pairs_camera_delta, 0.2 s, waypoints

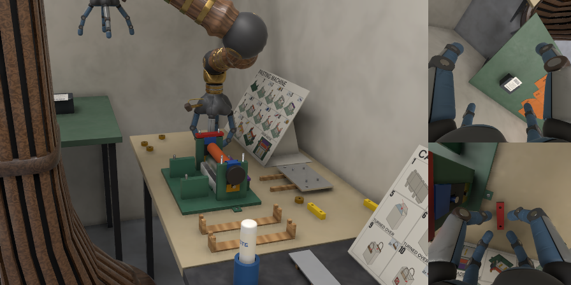R -4 -4 1534, -3 94 35, 11 -34 93, 54, tips 0 -37 179, 37 0 179, 0 37 179, -36 0 179. L -473 -489 1899, -3 94 35, 31 34 -89, 195, tips 0 110 179, 110 0 179, 0 -110 179, -110 0 179. Base. Camera 605, 2 -94 -35

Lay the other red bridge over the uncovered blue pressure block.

R: position x=+2 y=+16 z=+10 rotation rx=+0.1 ry=-0.4 rz=-0.3 grip=+1 thumb thumb_x=+0 thumb_y=+0 thumb_z=+0 index index_x=+0 index_y=+0 index_z=+0 middle middle_x=+0 middle_y=+0 middle_z=+0 ring ring_x=+0 ring_y=+0 ring_z=+0 | L: position x=+0 y=+0 z=+0 | base forward=+0 left=+0 turn_left=+0.0
